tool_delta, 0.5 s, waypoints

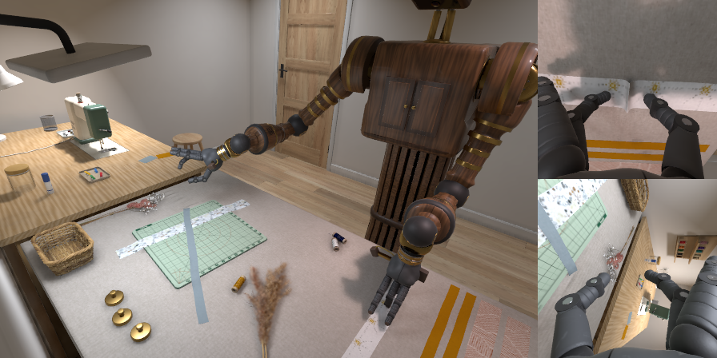R -299 503 1017, -87 47 -15, -47 -88 -7, 50, tips 0 -35 145, 23 102 129, 0 33 147, -23 100 132. L 370 669 596, -5 100 3, 67 1 74, 48, tips 0 33 145, 23 -101 131, 0 -32 146, -23 -102 129. Camera 687, 1 46 89, 100 -3 0

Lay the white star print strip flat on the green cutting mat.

R500500500500500500501t500499499i500500499m500500500r500503497 L500500502500500500490t500495500i500498499m500505500r500500500
